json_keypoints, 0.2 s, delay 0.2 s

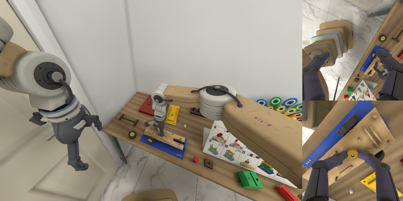R 445 -98 830, 0 1 -100, 97 25 0, 17, tips 0 -17 145, 0 17 145. L 270 150 1095, 1 0 -100, 100 -8 1, 100, tips 0 59 146, 0 -58 146. Base. Head -7 41. Camera 104 -10 1401, 75 -9 -66, -12 -99 0
{"right": {"points": [445.8, -98.9, 949.6, 427.2, -103.0, 829.6, 463.4, -93.5, 829.5], "thumb": [0.0, -17.2, 144.8], "index": [0.0, 16.8, 145.4]}, "left": {"points": [269.0, 149.9, 1214.7, 329.6, 144.8, 1095.0, 209.6, 155.0, 1094.4], "thumb": [0.0, 59.0, 145.8], "index": [0.0, -58.0, 146.2]}, "base": [0.0, 0.0, 0.000], "head": [-0.124, 0.714]}

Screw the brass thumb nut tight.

{"right": {"points": [446.3, -98.9, 950.0, 434.3, -100.5, 830.0, 457.3, -95.9, 830.0], "thumb": [0.0, -9.3, 141.3], "index": [0.0, 3.8, 140.0]}, "left": {"points": [269.1, 149.6, 1214.7, 329.7, 144.6, 1095.0, 209.8, 154.9, 1094.4], "thumb": [0.0, 59.3, 145.8], "index": [0.0, -57.9, 146.3]}}
